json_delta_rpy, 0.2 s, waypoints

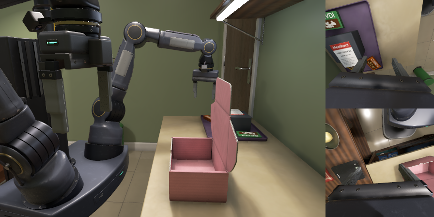R 320 -310 252, 0 0 -100, 0 100 0, 110. L 445 414 156, -4 12 -99, -100 8 5, 73. Base. Camera 532 -602 341, -27 93 -24, 96 27 -1

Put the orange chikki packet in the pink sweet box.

{"right": {"position": {"x": 0.1, "y": -0.1, "z": -0.1}}, "left": {"position": {"x": 17.8, "y": 52.8, "z": -32.0}, "rotation": {"roll": 1.8, "pitch": -1.4, "yaw": 17.3}}, "base": {"forward": 0.1, "left": -0.1, "turn_left": 0.0}}
